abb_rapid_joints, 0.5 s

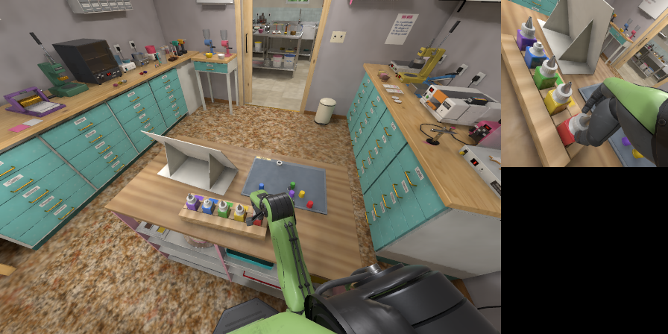R joints -1 -2 130 -92 -3, 435 -146 116, 0 0 -100, 100 4 0, 22, tips 13 21 124, 16 72 126, 7 45 69, -10 42 61. Torso joints 793. Base. Head -17 46. Camera 127 -24 709, 66 -21 -72, -30 -95 0
MoveAbsJ [-1.2,-1.5,130.2,-92.0,-2.6], vmax, fine, tool0;
g_MoveTo 22.0;
Set_thumb [12.6,21.3,124.4];
Set_index [16.3,71.7,126.0];
Set_middle [6.8,44.8,69.1];
Set_ring [-9.9,42.3,61.4];
Set_torso [792.9];
Set_base [0.0,0.0,0.0];
Set_head [-17.3,45.9];

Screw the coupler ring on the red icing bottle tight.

g_MoveTo 0.0;
Set_thumb [3.1,40.1,123.5];
Set_index [27.9,53.0,123.6];
Set_middle [6.8,44.7,68.3];
Set_ring [-9.9,42.3,61.0];
